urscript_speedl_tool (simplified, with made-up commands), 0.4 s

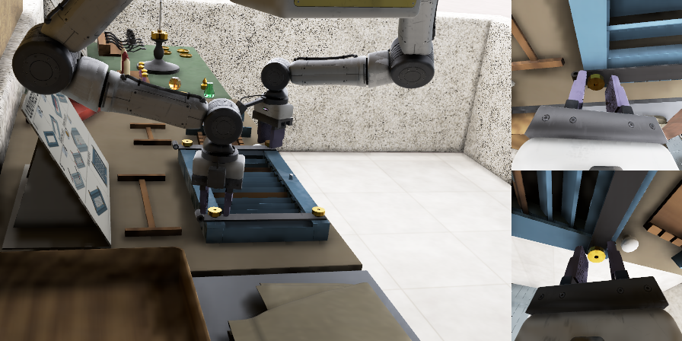R 87 549 1658, 0 100 0, -68 0 74, 33. L -28 545 1210, 0 100 1, 100 0 -4, 33. Base. Camera 1412, 3 36 93, 100 -9 0

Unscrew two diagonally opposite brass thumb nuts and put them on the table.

right: speedl(in_tool([0.001, 0.001, 0.000, 0.01, 0.01, 0.12]), a=5)
right: rq_move(197)
left: speedl(in_tool([0.000, -0.002, 0.000, 0.01, 0.01, 0.13]), a=5)
left: rq_move(197)
set_base([0.000, 0.000, 0.000])
